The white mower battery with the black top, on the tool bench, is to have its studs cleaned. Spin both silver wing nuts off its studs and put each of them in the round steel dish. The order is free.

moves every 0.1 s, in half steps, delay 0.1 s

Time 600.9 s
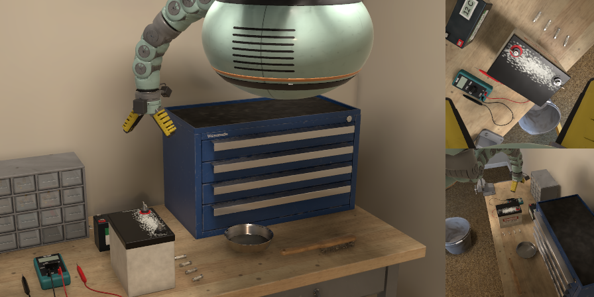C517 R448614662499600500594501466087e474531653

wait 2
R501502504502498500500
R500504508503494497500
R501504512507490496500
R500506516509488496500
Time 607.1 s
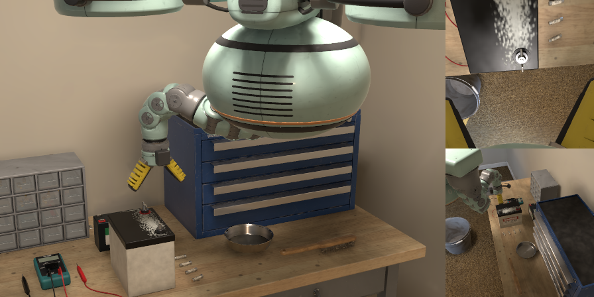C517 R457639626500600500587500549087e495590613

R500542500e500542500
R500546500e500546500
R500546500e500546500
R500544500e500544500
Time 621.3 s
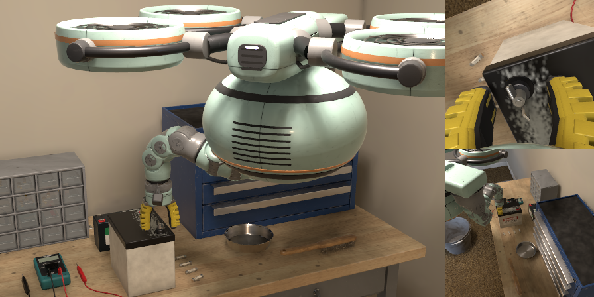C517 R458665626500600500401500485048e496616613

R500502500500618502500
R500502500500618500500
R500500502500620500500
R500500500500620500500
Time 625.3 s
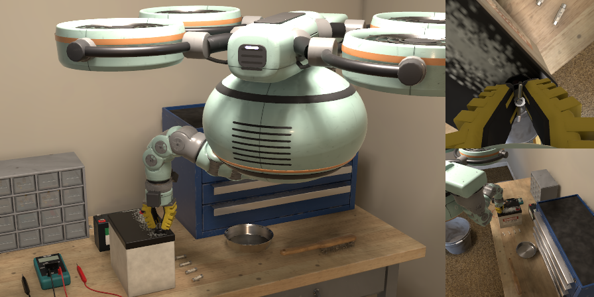C517 R458665626500600500600500493005e496616613

R498502500498382500500
R498502500498382500500
R498502500500380500500
R498502500500380500500
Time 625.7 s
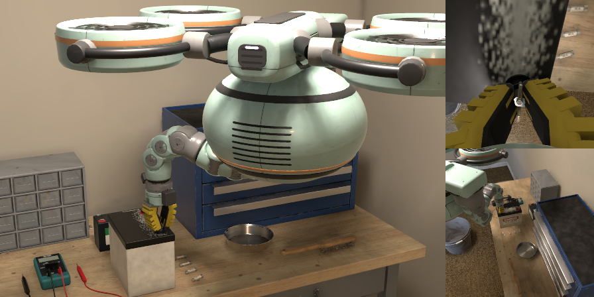C517 R458665626500600500570500571005e496616613

R498502499500380500500
R498502499498380500500
R498502499498380500500
R498502499500380500500
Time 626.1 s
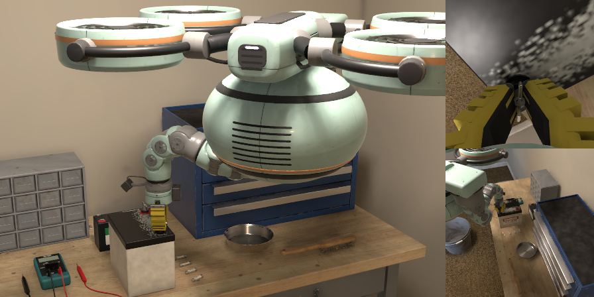C517 R458665626500600500490500600005e496615613

R498502499500380500500
R500502498498382500500
R500502498498382500500
R500502498500380500500
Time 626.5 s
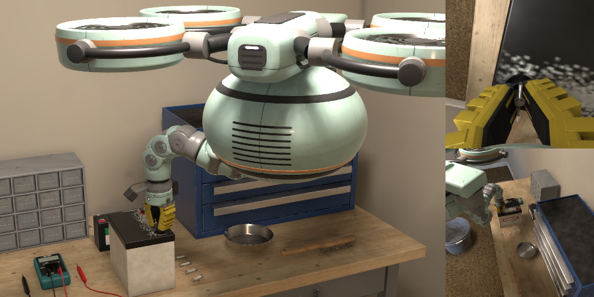C517 R458665626500600500418500557005e496615613

R500502498500380500500
R500502498500380498500
R500502500500380498500
R500502500498386500540
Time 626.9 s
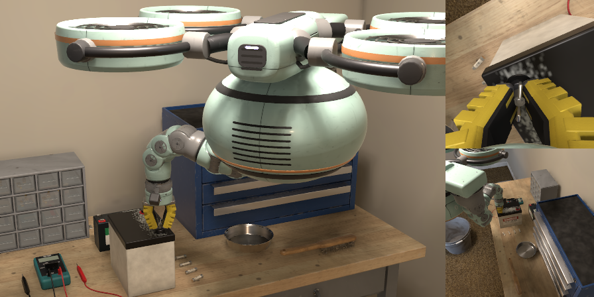C517 R458665626500600501404500474005e497614613

R500502500498416500540
R500502500500450500540
R500502500500478500540
R498500500500494500530
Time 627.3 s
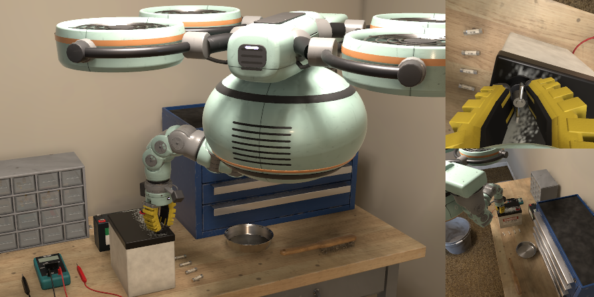C517 R458665626500600500438500422018e497614613

hold
Re496522499
hold
hold
